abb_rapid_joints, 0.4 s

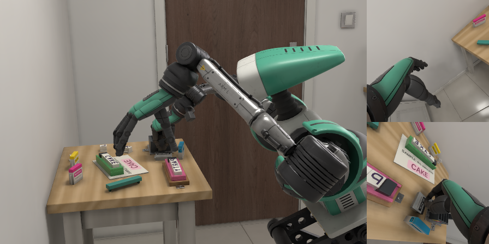R joints 146 67 -100 134 71 -95 58, 511 -242 42, -1 -32 -95, 100 -2 0, 0, tips 15 47 123, 16 57 125, 6 45 63, -10 41 57, -22 41 52. L joints 151 67 -83 107 91 -95 38, 547 281 201, 0 1 -100, -100 1 0, 96, tips 15 12 123, 21 -106 124, 4 -106 125, -13 -107 122, -28 -104 102. Torso joints 45. Camera 508 1273 501, -4 -97 -24, -100 5 -3
T_ROB_R: MoveAbsJ [146.5,67.3,-99.8,134.0,70.6,-94.6,58.1], vmax, fine, tool0;
T_ROB_R: g_MoveTo 0.0;
T_ROB_R: Set_thumb [15.4,47.4,122.6];
T_ROB_R: Set_index [16.0,57.0,125.1];
T_ROB_R: Set_middle [6.3,44.7,62.9];
T_ROB_R: Set_ring [-10.2,41.3,56.7];
T_ROB_R: Set_little [-21.7,40.9,51.5];
T_ROB_L: MoveAbsJ [150.6,67.3,-82.6,106.6,90.7,-95.4,38.4], vmax, fine, tool0;
T_ROB_L: g_MoveTo 96.0;
T_ROB_L: Set_thumb [15.1,12.0,123.1];
T_ROB_L: Set_index [21.1,-105.7,124.2];
T_ROB_L: Set_middle [4.0,-106.2,125.3];
T_ROB_L: Set_ring [-12.5,-106.9,121.5];
T_ROB_L: Set_little [-28.1,-104.4,102.2];
Set_torso [45.4];

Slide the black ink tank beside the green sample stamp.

T_ROB_R: MoveAbsJ [145.7,67.6,-100.7,134.4,68.4,-94.9,57.8], vmax, fine, tool0;
T_ROB_R: g_MoveTo 0.4;
T_ROB_R: Set_thumb [14.9,43.2,123.2];
T_ROB_R: Set_index [16.3,56.6,125.0];
T_ROB_R: Set_middle [6.3,43.8,70.6];
T_ROB_R: Set_ring [-9.9,41.2,62.3];
T_ROB_R: Set_little [-20.9,39.9,56.6];
T_ROB_L: MoveAbsJ [150.5,67.4,-82.7,106.7,90.6,-95.4,38.5], vmax, fine, tool0;
